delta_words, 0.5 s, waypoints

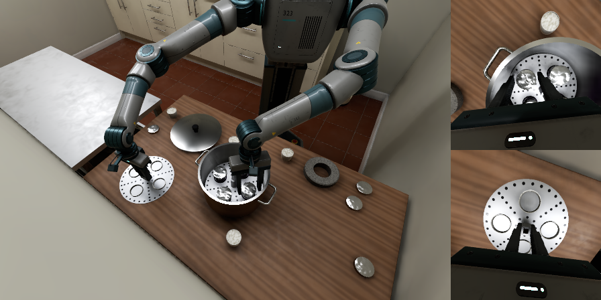R -372 767 445, 0 100 0, -90 0 44, 23. L 64 702 346, 3 98 -17, -98 0 -18, 63. Base. Camera 1586, -3 80 60, 100 4 0

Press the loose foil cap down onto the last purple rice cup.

R down 1 tipaway 0 close 22 L right 1 up 8 near 3 tipaway 0 close 27 B500500500
